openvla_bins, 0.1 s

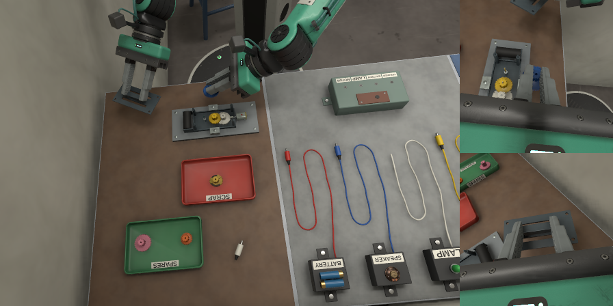R -226 -143 717, -28 93 25, -92 -34 21, 39. L -42 -160 722, -78 25 57, -2 -93 38, 11. Base. Camera 691, -7 -37 -93

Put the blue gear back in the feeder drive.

128 128 128 128 128 128 67 123 140 124 128 128 128 17 128 128 128
